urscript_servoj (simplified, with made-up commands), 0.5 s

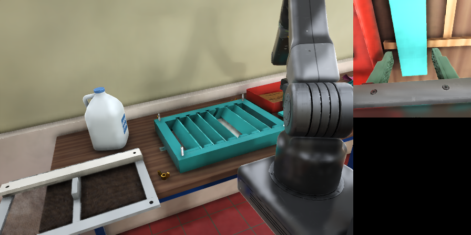R joints 32 55 83 0 42 56, 472 -333 43, 0 0 -100, -100 -4 0, 61. Torso joints 448. Base. Camera -301 420 533, 86 -25 -45, -33 -94 -9
servoj([0.5561, 0.9592, 1.4551, 0.0032, 0.7278, 0.9721])
rq_move(113)
set_torso([0.448])
set_base([0.000, 0.000, 0.0000])

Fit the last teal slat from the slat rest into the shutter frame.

servoj([0.5565, 0.9938, 1.4551, 0.0037, 0.6923, 0.9708])
rq_move(205)
set_base([0.000, 0.000, 0.0002])
